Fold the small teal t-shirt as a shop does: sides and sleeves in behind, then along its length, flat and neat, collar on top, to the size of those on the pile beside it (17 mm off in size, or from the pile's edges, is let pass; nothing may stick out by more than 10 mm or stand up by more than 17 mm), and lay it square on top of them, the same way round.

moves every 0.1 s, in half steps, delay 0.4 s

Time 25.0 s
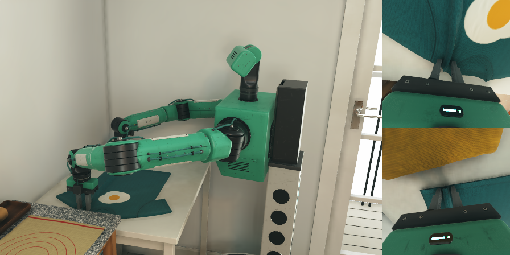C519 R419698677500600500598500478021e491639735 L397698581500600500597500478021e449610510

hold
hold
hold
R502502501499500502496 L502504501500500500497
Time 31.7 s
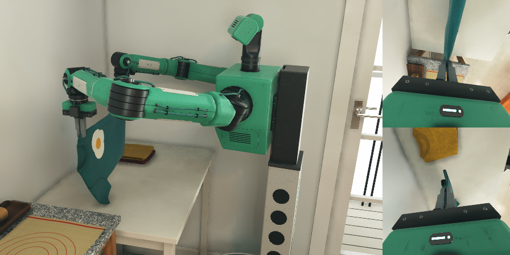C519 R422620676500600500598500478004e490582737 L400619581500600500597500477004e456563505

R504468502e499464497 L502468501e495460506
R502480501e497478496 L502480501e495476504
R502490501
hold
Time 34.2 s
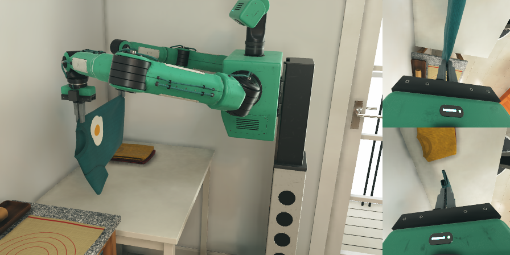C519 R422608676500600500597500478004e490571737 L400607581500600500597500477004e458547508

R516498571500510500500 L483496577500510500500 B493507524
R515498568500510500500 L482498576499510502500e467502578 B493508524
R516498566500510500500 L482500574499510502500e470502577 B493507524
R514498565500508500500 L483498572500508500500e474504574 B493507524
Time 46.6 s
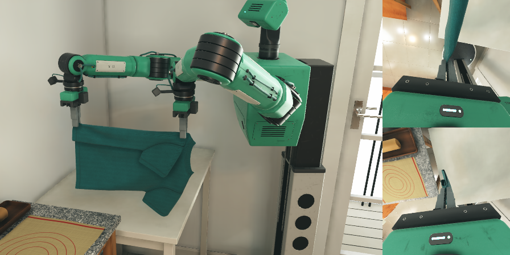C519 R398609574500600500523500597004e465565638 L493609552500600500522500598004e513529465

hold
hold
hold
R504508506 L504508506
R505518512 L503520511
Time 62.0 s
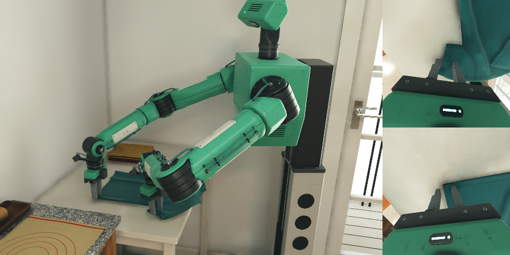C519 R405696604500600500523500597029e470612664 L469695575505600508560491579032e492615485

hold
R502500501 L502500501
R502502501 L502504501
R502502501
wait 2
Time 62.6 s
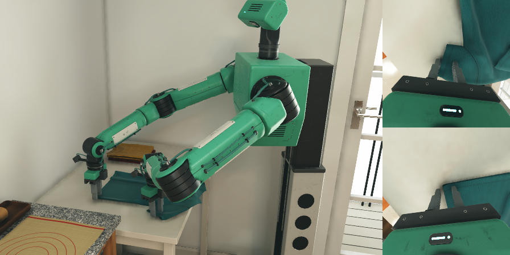C519 R405697604500600500523500597029e470613664 L469697575504600506561493579032e492616486

hold
R502500501 L502500501
R502502501 L502504501
R504502502
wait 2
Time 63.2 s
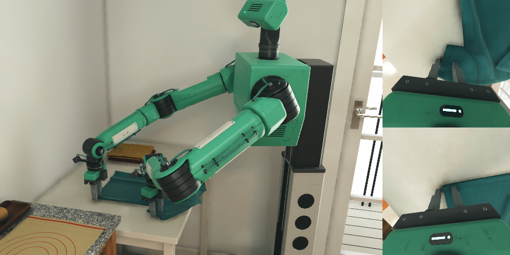C519 R405697604500600500523500597029e470613663 L469697575504600506561493579032e492616486

hold
R502502501
R502504501
hold
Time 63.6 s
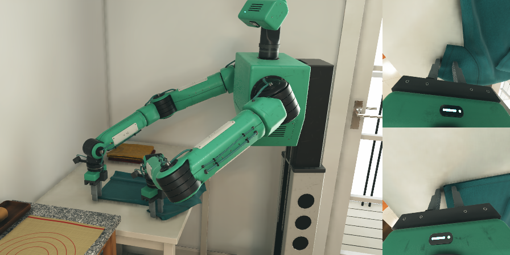C519 R405698604500600500523500597028e471613663 L469698575504600506561493579032e492616487

R502502501
hold
hold
hold
hold
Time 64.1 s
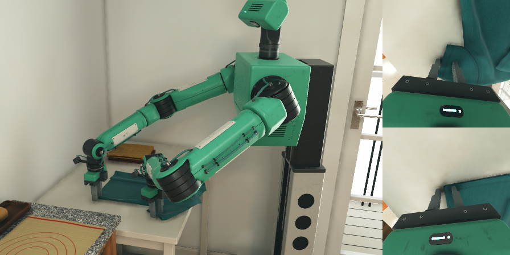C519 R405698604500600500523500597029e471613663 L469698575504600506561493579032e492616487

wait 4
R504502502499500502496 L502502501498500499495
R503502504499500502492 L502502501498500499490
R504502506
R504502506500500500497 L502504501500500500497
R504502506
R504502506500500500495 L501504498500500500496
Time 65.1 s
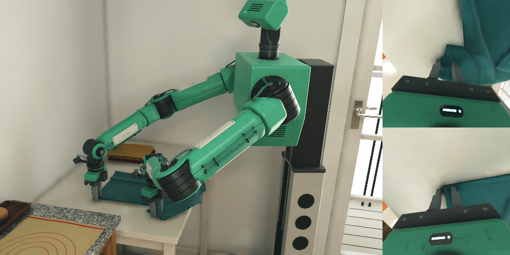C519 R405698604500600500523500597021e471613663 L469698575504600505561494579022e492616487

R503502508 Le497496501
R503502508498500499497 L501504498500500500495
hold
R504502506500500500497 L503504499500500500496
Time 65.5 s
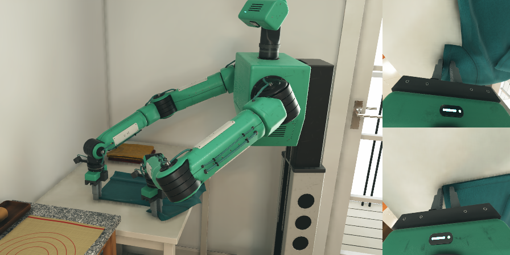C519 R406698604500600500523500597013e471613664 L469698576504600505561493579015e492616487

R504502506
R503502508
R503502508
R504502506
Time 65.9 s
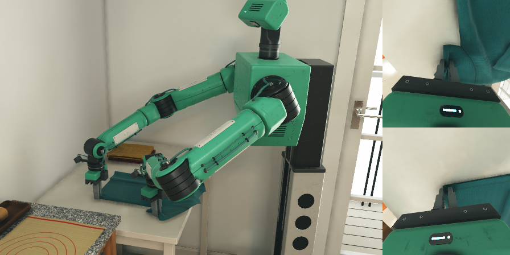C519 R406698605500600500523500597005e471613665 L469698576504600506561493579006e491615487

hold
hold
hold
R503494504 L503494499496500498500
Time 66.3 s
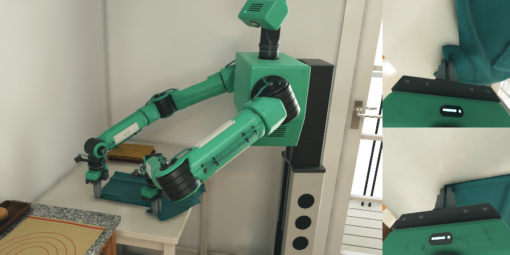C519 R406698606500600500523500597005e471613666 L469698576504600506561493579006e491615487

R504486505 L503484499494500495500
R503482504499500502495 L503478504493498492495
R503484504 L502474505494498490500
R503484504497500501500 L504470506492498489500
R504484505496500503500 L503468508490496488500
R504484506495500502500 L504466513490496488500
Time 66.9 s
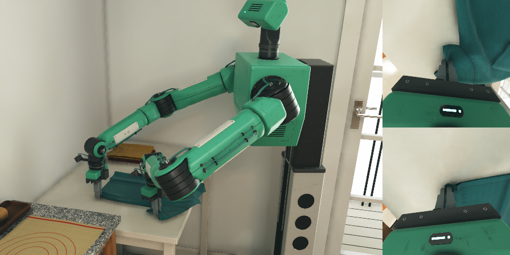C519 R406697607500600500523500597004e471613667 L469696575506600504561493579004e491615487

R503482511495500502500 L504464518489494490500
R503480511495500502500 L507464522488492489500
R505480512494500504500 L510462525488490489500
R506480514494502504500 L510462532488488489500
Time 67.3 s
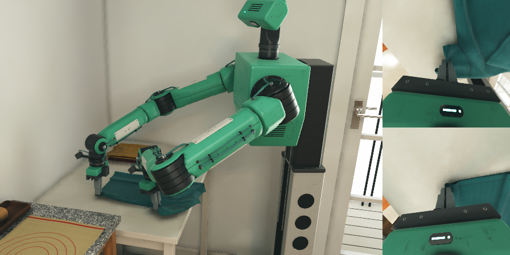C519 R406694607498600498523502597002e470612671 L469691576514599499559493581003e487613491

R506482519494502504500 L511464535488488489500e474486547
R508482520492502503500 L513466540487486491500
R507484522492502503500 L513466545486484493500
R508484524492502503500 L515470550485482495500
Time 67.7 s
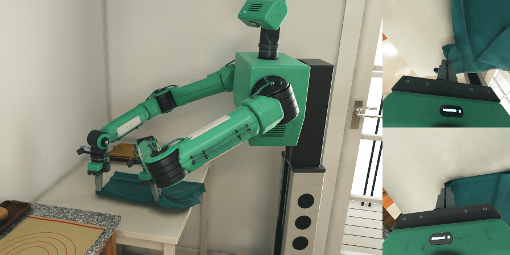C519 R407691609497600494523506597002e471610677 L470683581522597492554495584003e483610497

R510486525492500503500 L516476553487480495500
R510488525489500503500 L517480556487480498500
R510490525489502503500 L517484556488480501500
R509494527490502502500 L517490558488480505500
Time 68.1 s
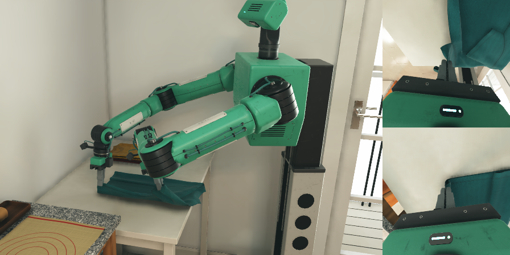C519 R408687614494599488524513596002e473609687 L473675590531594484543501590003e477608511

R509496527490502502500 L516498557487478507500
R510498525489502503500 L517504556489480508500
R508500524489502503500 L516508553490480511500
R509504522488502501500 L516514548489482512500e499502555
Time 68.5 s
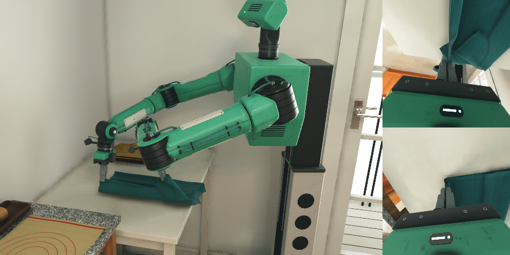C519 R409685619492598483524519595002e475610695 L476672601534592481531508595003e475609521

R508506520488502501500 L515518546491484513500e500500554
R506508519490502502500 L513522540492484516500
R505508516489500503500 L513524536492486516500
R507510513490500502500 L510526530492488516500
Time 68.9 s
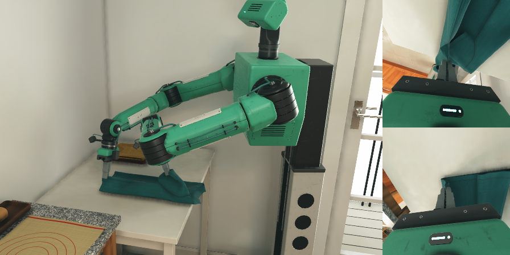C519 R411685625489596474525528593002e480611704 L479673614532592477514519597003e474610536

R506510510490502502500 L508528524492492516500
R504512509490502502500 L506528519494492517500
R505512507490500502500 L507528517495494515500
R503510504493500501500 L505528512495496515500
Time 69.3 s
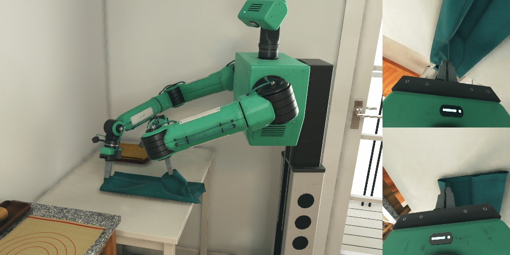C519 R412687629488594467526535590002e484613709 L482678623525593474502527596003e475612546

R503510504493500501500 L504528509495496515500
R504510502493500501500 L504524506495498513500
R502510501493500501500 L503522504496498512500
R502508501495500502500 L502518501497498510500
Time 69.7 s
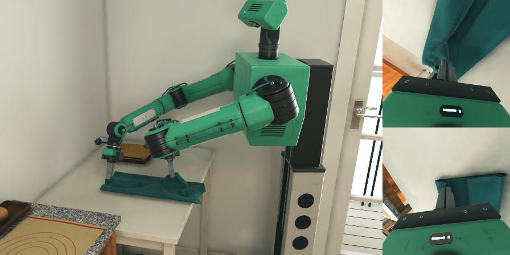C519 R413690631487591461526541587002e487616712 L483684627516594470493531595003e477614553

R503506499 L503516499497500510500
R504502497497500501500 L504510497
R502498496
hold
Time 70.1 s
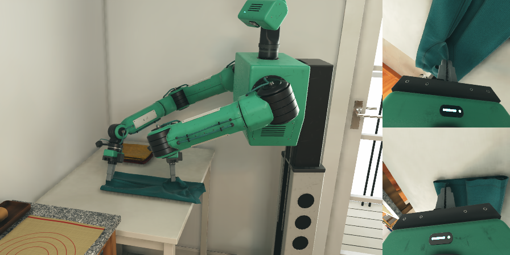C519 R413693632487589456526546585002e489618713 L483690628508594467489534594003e478615556

hold
hold
hold
hold
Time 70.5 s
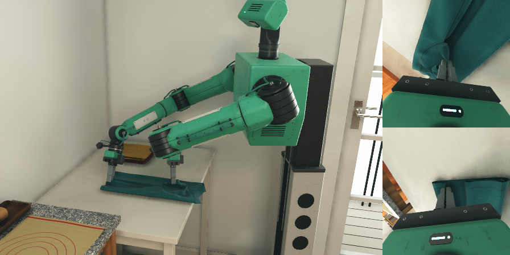C519 R413694632486588455526547584002e489619713 L483692628504594466488534593003e479616557

R502498496 L502498496
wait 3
R503496499497500501500 L502498501494500499500
R504498502495498502500 L503498504489500499500
R503498504492496503500 L504500506485502499500
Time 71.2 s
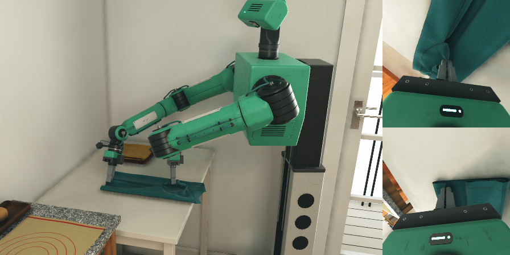C519 R413694631486588455526547584002e489619712 L483692628504594466488534593003e479616557

R503500504489496503500 L504500506482502500500
R504500505487496504500 L503500508480502499500
R504500505485496503500 L503498508479502498500
R504498505485496503500 L503498508480504499500e518496556
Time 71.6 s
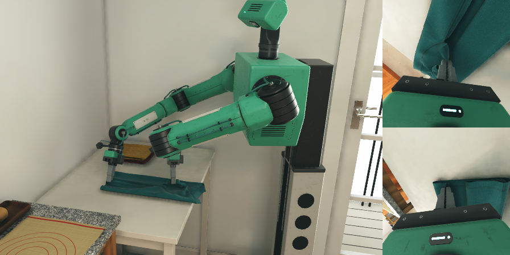C519 R413693632486587453524549583002e490619713 L484692629505592461488539591003e480616561

R504500505487496503500 L502498505485502499500
R504500506489496503500
R503498504489496503500
R502498501492498503500
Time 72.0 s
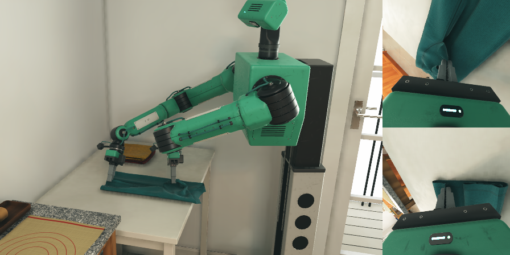C519 R413694633486582445521557580002e493621715 L484692630506586450490550586003e483616569

hold
hold
hold
hold
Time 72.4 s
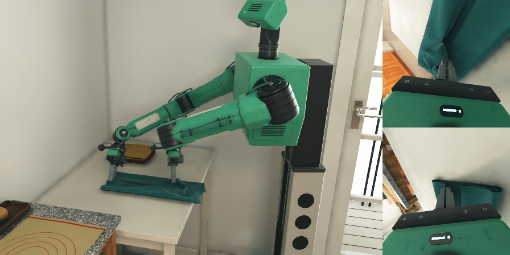C519 R413694634486576437517565574002e496624716 L484692631506583444492556582003e484615574

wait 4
R503494499500500500514 L501498498500500500513
R503490499500500500516 L502496501502502501515
R504488506 L502494505511506501500
R505488512502500501500 L503492513520512501500
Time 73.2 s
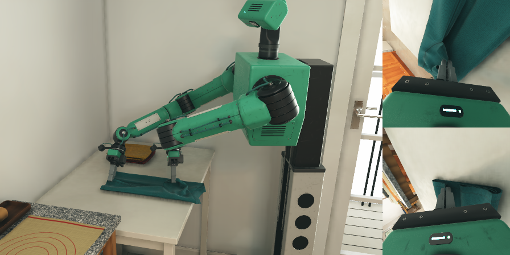C519 R413694634485576437517565574002e496625716 L484692631505583444491556582003e484615574

R506486519510498498500 L501488516527512500500
R508482520518498496500 L501482516529510501500
R506480514518498496500 L502482510524508501500
R506482505515498497504 L502484501516506499505
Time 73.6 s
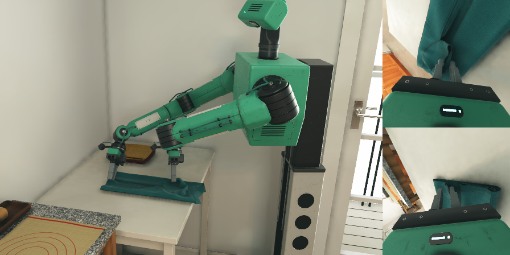C519 R414693635485576437517565574018e496624717 L484692633504585448494552585018e484615573

R504480505517500497500 L500482496512506499500
R505476507520500497507 L501480494513506500504e485486472
R506472505521500497500 L502476492516508499500
R507472504522500496504 L503474490517508497504
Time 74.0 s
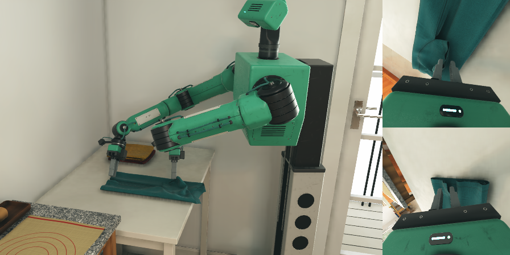C519 R415689639488583446518556581019e494618720 L484688635500594465500535594023e480613564

R507468504525500495500 L501472489517510497500
R507466504528500494503 L500472487519510498503
R508466502528500494500 L501470485517510497500
R509468500528500494503 L501470480514510498503
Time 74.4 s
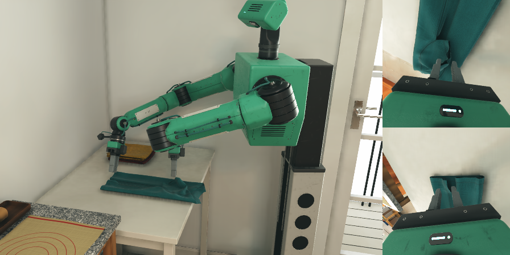C519 R416684640491591459519542589030e491613720 L483684634499597476506524597031e476610557

R508468497528500494500 L502472479514510498500
R509470496525500495500 L502474479514508498500
R508474493522500496500 L502476479512508499500
R508476493521500495504 L502478479510508498503
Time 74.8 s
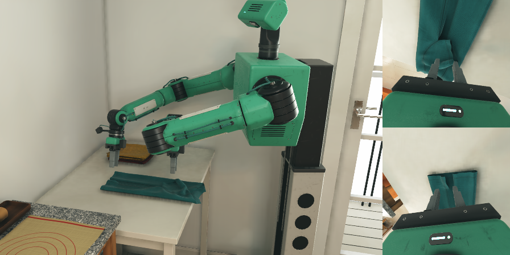C519 R417678641495597477521523595036e485606716 L483678631499599488513512598037e474608547

R506480492518500496500 L501480480508506497500
R505484494513500496500 L501484485507504499500
R505488496508500497500 L501490489
hold
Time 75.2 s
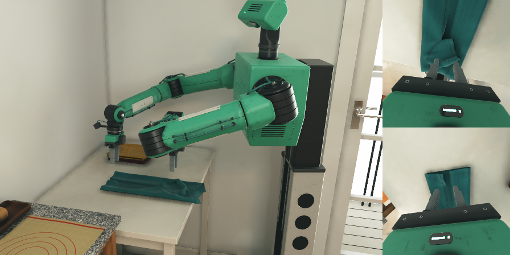C519 R418673640498600494521506597040e480601711 L483673627499600497520503598040e473607537

hold
L503500499
hold
hold
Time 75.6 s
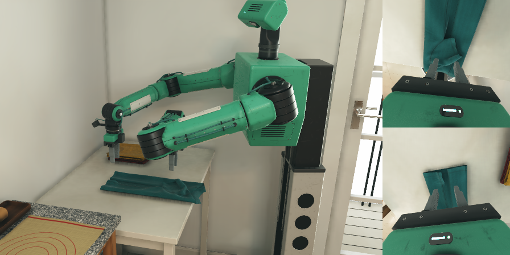C519 R418670640500600501521499598040e478600709 L483671625500600500521500598040e473606533

R504500497
hold
hold
hold
L501498498500506500497
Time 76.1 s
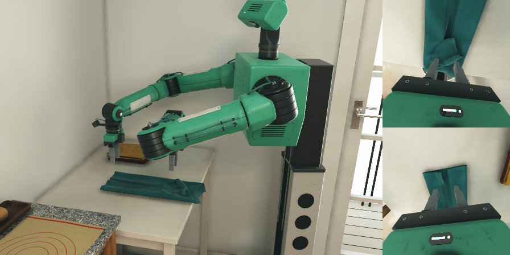C519 R418671640500600500521499598040e478600709 L483671625500600500521500598040e473606533

L501498498500512500495
L500500500500516500500e496488503
L500502500499520502496
L500504500499522502500
L500506500500524500495
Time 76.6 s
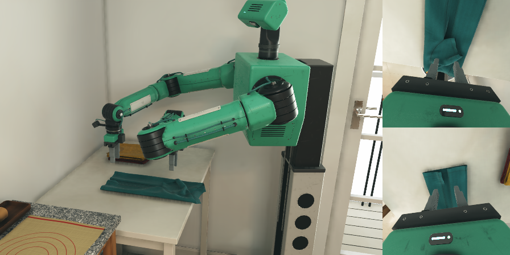C519 R418671640500600500521500598040e478600709 L483671625500600500524500597035e473606533

R502498496 L500508500500526500500
L500510500497528501495
L500514500497530501500
L500516500499530502495
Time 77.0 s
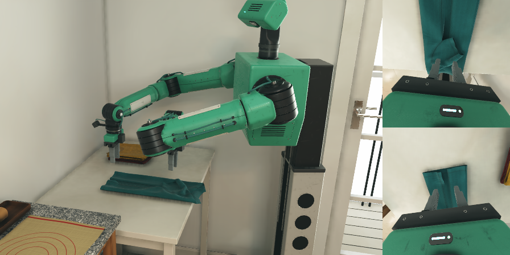C519 R418671640500600500521500598040e478600709 L482672625499600500538501593026e472604534

L500518500499530502500
L500520500499532502494
L502522501499532502500
L502524501499532502500
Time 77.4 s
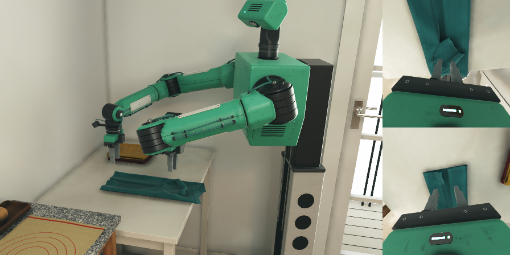C519 R418671639500600500521500598040e478600708 L482675626498600499556502583016e472603536

L502526501497532501500e499498511
L502524501497532501490e499498511
L501524503499528502500e501502507
L502524501500524500500e503506508
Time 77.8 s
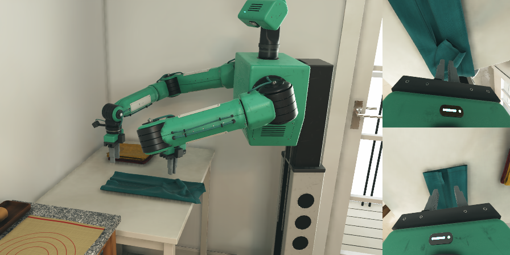C519 R418671639500600500521500598040e478600708 L482679626497600498574504567009e472604537

L502526501500520500500
L504528502500514500500
L504528502500510500500
L504526502500510500500
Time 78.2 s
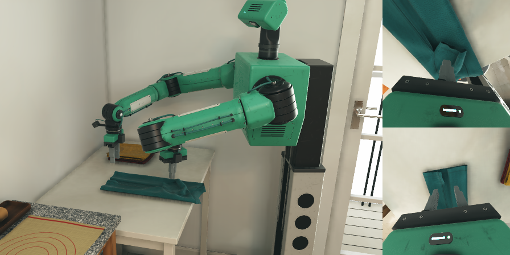C519 R418671639500600500521500598040e478600708 L482684627495600498585505552000e472604539

L502524501500508500500
L503520499500506500500
L503510499500504500500
hold
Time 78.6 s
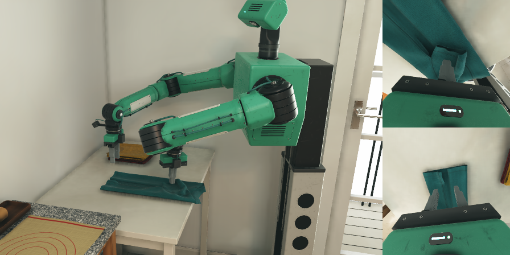C519 R418671639500600500521500598040e478600708 L482691628495600498591505541000e473607541

hold
hold
L502502496
L501504498
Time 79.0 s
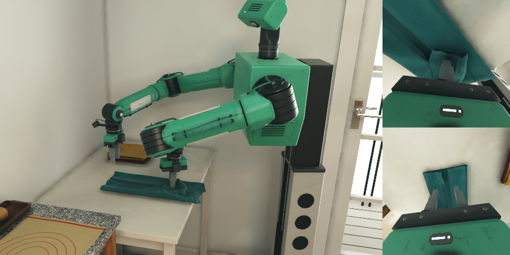C519 R418671639500600500521500598040e478600708 L482695628495600498593505537000e474608542

hold
hold
hold
L504500497
L504502497
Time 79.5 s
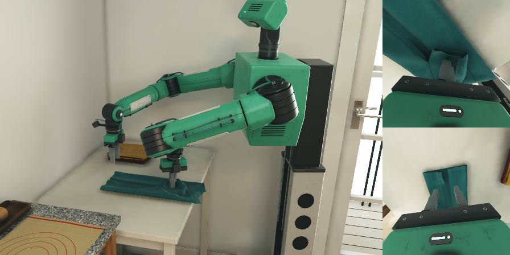C519 R418671639500600500521500598040e478600708 L482696628495600498593505537000e474609542

hold
L501500498
hold
hold
L501502498
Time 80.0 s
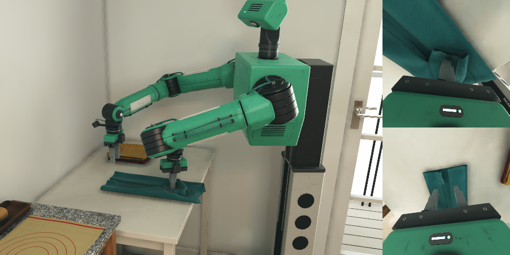C519 R418671639500600500521500598040e478600708 L482696628495600498593505537000e474609542

L501504498
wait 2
L504502500504500493510
L508502502506500483513
L511500501507500481500
L511500501508500484509
